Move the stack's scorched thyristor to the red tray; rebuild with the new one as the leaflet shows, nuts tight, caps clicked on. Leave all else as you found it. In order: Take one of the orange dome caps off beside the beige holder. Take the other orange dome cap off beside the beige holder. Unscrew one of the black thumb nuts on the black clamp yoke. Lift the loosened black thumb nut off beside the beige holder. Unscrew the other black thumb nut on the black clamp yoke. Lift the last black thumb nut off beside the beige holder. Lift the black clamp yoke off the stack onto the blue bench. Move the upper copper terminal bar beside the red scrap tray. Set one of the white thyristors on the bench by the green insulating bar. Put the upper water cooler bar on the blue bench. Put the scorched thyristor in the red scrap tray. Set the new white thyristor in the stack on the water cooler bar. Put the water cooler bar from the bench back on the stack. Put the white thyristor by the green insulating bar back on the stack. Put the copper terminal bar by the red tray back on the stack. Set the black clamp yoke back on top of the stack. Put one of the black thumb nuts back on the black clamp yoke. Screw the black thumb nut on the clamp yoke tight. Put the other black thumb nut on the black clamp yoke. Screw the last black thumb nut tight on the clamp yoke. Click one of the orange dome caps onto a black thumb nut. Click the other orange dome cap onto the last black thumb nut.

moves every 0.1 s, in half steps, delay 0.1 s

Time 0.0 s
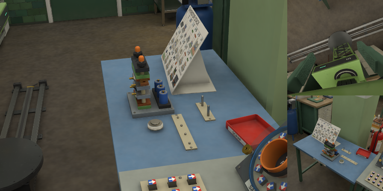C528 R377580706500600500504500400104e304427703

hold
R500502500
R500510500e500510500
R500522500e498524499
R500532500e497536500
R500540500e500540500
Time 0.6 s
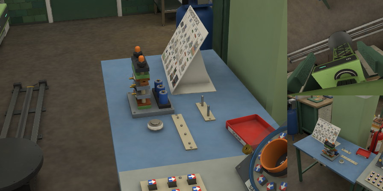C528 R377584706500600500504500400104e304432703

R500550500e509542501
R500552500e512542501
R502546501e504542501
R500540500e497542500
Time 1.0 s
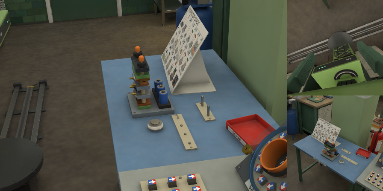C528 R377593706499600500504500400104e306439703

R500540500e497542500
R500542500e500542500
R500542500e500542500
R500542500e500542500
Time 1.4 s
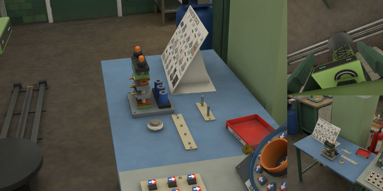C528 R377602706500600500504500400104e306448703

R500540500e497542500
R500540500e498542499
R500542500e500542500
R500542500e500542500
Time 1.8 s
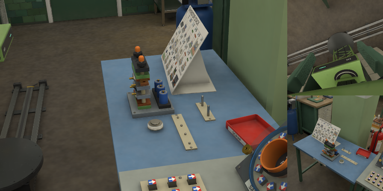C528 R377611706500600500504500400104e305457703

R500542500e500542500
R500542500e500542500
R500542500e500542500
R500540500e497540500
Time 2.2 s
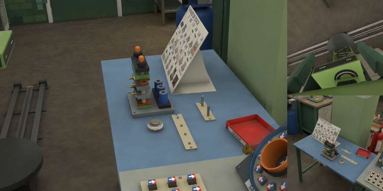C528 R377622706500600500504500400104e306469703

R500540500e498540499
R500536500e496540499
R500528500e486538500
R500518500e487528501
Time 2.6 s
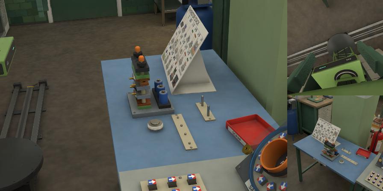C528 R377629706500600500504500400104e305475703

hold
hold
hold
hold
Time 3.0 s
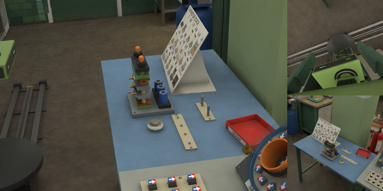C528 R377631706500600500504500400104e304479703

hold
hold
B500496500
B500489500
B500481500
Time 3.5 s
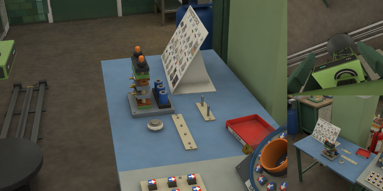C528 R377631705500600500504500400104e304479701

B500474500
B500468500
B500461500
B500455500
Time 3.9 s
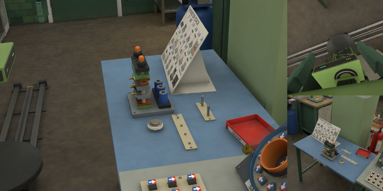C528 R379631695500600500504500400104e306479693

B499450500
B499446500
B500442500
B500438500
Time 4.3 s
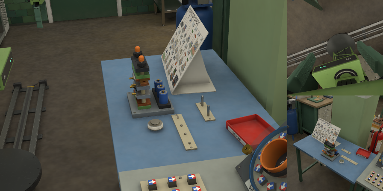C528 R382631674500600500504500400104e309479672

B500435500
B500434500
R500500500 B500433500
B499432500
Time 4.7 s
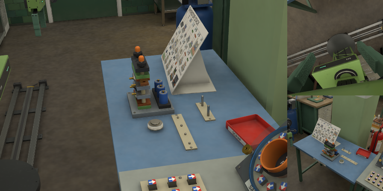C528 R387631646500600500504500400104e313479644

B499433500
B500434500
B500436500
B500439500
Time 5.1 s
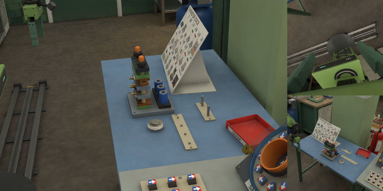C528 R392631614500600500504500400104e319479608

B500443500
B500448500
B500452500
B499457500
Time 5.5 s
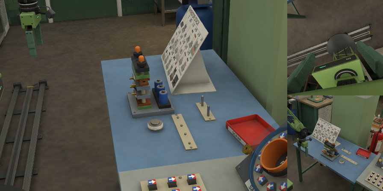C528 R395631592500600500504500400104e322479590

B499463500
B500470500
B501477500
B500484500
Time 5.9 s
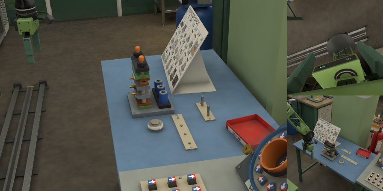C528 R398631576500600500504500400104e325479574

B499491500
hold
hold
hold
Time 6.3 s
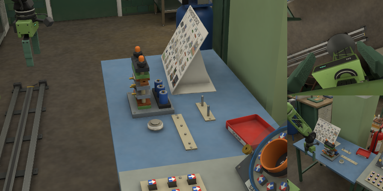C528 R399631572500600500504500400104e325479569

hold
hold
R510488502500504500460
R524476505500510500460
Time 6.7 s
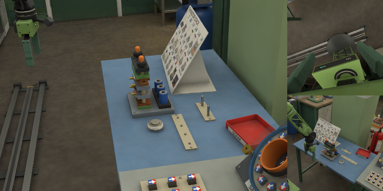C528 R399631572500600500504500400104e325479569

R552474510500514500460
R577478515500518500460
R595486518500522500460
R599492519500524500468
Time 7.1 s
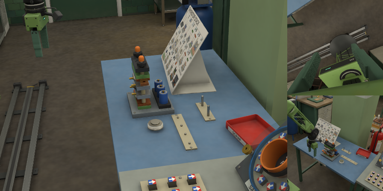C528 R409626574499600500494500400068e330479570

R605498521500524500500
R607502522501524498500
R603502521501524498500
R603504521501524498500
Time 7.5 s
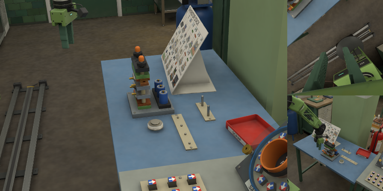C528 R434625579499600500474500403036e354483572

R605508521500524497500
R604510519498522499500
R603510521500522500500
R603512521501524498500
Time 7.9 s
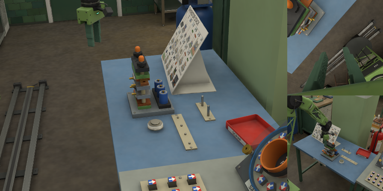C528 R457627583499600500457499410036e373489575

R601516520500524497500
R601518520500524497500
R601522520501524498500
R593524517501522498500
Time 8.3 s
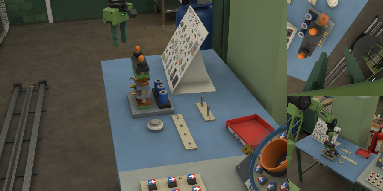C528 R479630588500600500441500419036e391496578

R570528512500516500500
R541524507500512497500
R519514504500506497500
hold
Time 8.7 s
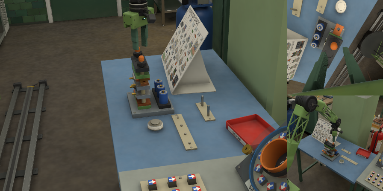C528 R492635590500600500432500426036e401502580

hold
hold
hold
hold
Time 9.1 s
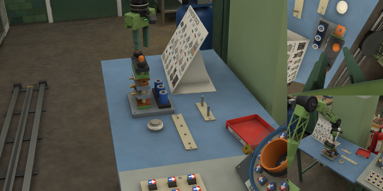C528 R493635591500600500432500426036e401502580

R497514500
R494528501
R496540502502500501500
R496542502
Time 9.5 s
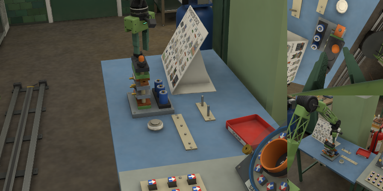C528 R492640591500600500433500426036e403503580

R497538500
R499528502
R500514500
hold
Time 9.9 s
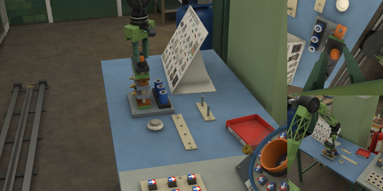C528 R491647591500600501432500426036e407505580

hold
hold
R500500500500500500464
hold
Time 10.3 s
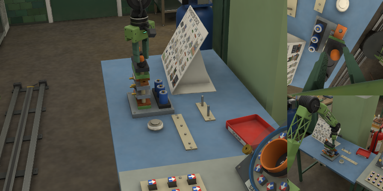C528 R491647591500600501432500426036e407505580

hold
hold
hold
hold
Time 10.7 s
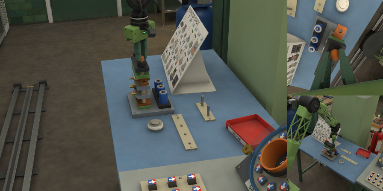C528 R491647591500600500432500426019e407505580

R500496500
R500478500
R502456501
R502448497500502500500
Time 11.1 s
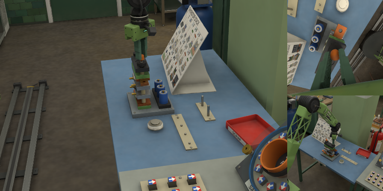C528 R492644591500600501432500426018e406505580

R509462491500506500500
R520490475500510500500
R533516460500516500500
R545544446500522500500
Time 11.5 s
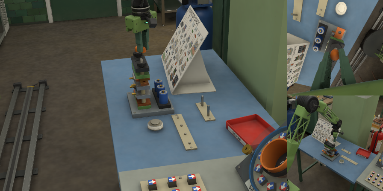C528 R495638587500600501428500430018e403503578

R548558439500526500500
R552564434498528499500
R552570436498530499500
R548570439498530499500
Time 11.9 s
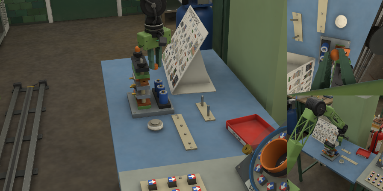C528 R507653572500600500414500448018e420514571

R548570439498528499500
R547572440500528500500
R549572441500530500500
R546576442498530499500
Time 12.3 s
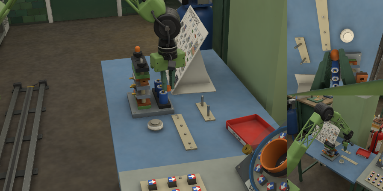C528 R516666561499600500406499466018e430522565

R545576443498528499500
R541576448500528497500
R538574453500526497500
R527560465498520499500
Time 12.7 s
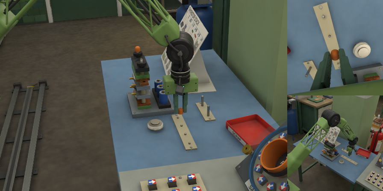C528 R526685548500600500401500489018e446539556

R517544480500514500500
R507522490
hold
hold
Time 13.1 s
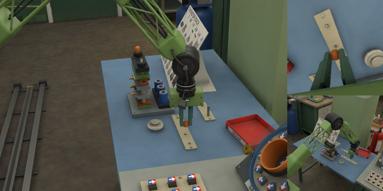C528 R529691545500600500400500495018e450544554

hold
hold
hold
R500514500
R498530499500502500500
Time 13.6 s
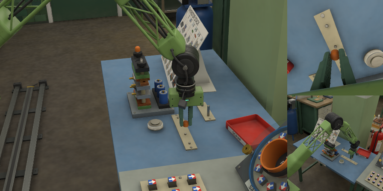C528 R529691545500600500400500495018e449544554

R498536499
R500530500
R500524500
R499520502
